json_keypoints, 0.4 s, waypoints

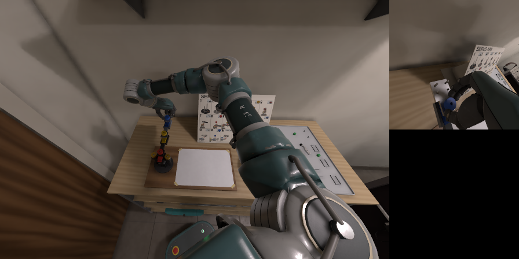R 621 -150 214, 0 -1 -100, 10 -99 1, 24, tips 15 27 124, 24 66 125, 7 66 126, -11 43 56, -22 42 51. Base. Head -29 50. Camera 123 -39 689, 56 -31 -77, -49 -87 0
{"arm": {"points": [620.6, -149.4, 333.9, 618.4, -128.0, 213.8, 623.0, -172.0, 214.0], "thumb": [15.3, 26.5, 124.3], "index": [24.0, 65.7, 125.5], "middle": [6.6, 65.7, 125.9], "ring": [-10.5, 43.0, 56.2], "little": [-22.1, 41.9, 51.0]}, "base": [0.0, 0.0, 0.000], "head": [-0.507, 0.871]}

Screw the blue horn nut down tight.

{"arm": {"points": [619.7, -150.5, 334.0, 599.1, -136.1, 214.1, 639.1, -165.6, 214.0], "thumb": [15.3, 23.9, 124.2], "index": [24.0, 69.4, 125.7], "middle": [6.6, 69.1, 125.9], "ring": [-10.5, 41.9, 58.2], "little": [-21.6, 40.8, 53.0]}, "base": [0.0, 0.1, 0.000], "head": [-0.506, 0.872]}
